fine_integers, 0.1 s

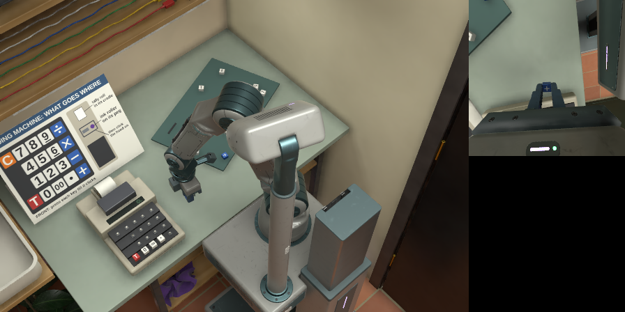R 314 153 90, 1 -1 -100, -99 15 -1, 17. Base. Camera -530 623 1674, 45 -35 -82, -65 -76 -3
31384,15333,9039,20428,-23864,150,1693,0,0,0

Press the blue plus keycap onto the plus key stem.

28931,21440,9730,21852,-22578,15,816,-2,4,-3
